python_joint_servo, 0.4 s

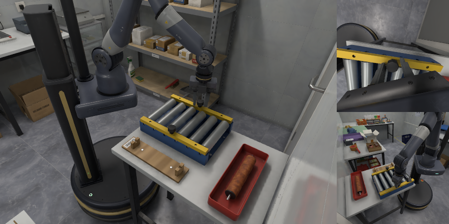R joints 43 38 88 0 53 -101, 392 -312 871, 0 -1 -100, 85 -53 0, 41. Torso joints 460. Base. Camera -48 -989 1430, 31 73 -61, 93 -38 1
arm.servo_j([0.754, 0.670, 1.542, -0.003, 0.924, -1.763])
arm.gripper.move(0.041)
torso.move(0.460)
base.move(0.000, 0.000, 0.000)

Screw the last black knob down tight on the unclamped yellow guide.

arm.servo_j([0.755, 0.669, 1.542, -0.001, 0.925, -1.927])
